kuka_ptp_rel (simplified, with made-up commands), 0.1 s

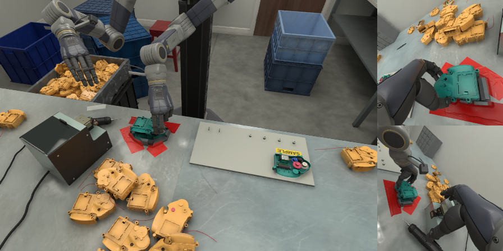R joints 55 34 -37 98 67 -84 -43, 513 -240 193, 24 24 -94, 66 67 34, 96, tips 15 -12 123, 21 106 124, 4 106 125, -13 107 122, -28 104 102. L joints -73 51 72 73 -68 -61 40, 544 -12 54, 3 -5 -100, -89 -45 0, 52, tips 15 -11 124, 24 -81 125, 7 -74 125, -10 -43 56, -22 -42 51. Torso joints 565. Base. Camera 1067 217 611, -69 -15 -71, -22 98 0

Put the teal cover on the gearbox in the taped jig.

L: PTP_REL {A1 0.06, A2 -0.29, A3 0.06, A4 -0.25, A5 0.13, A6 0.28, A7 0.24}
L: GRIP(37.0)
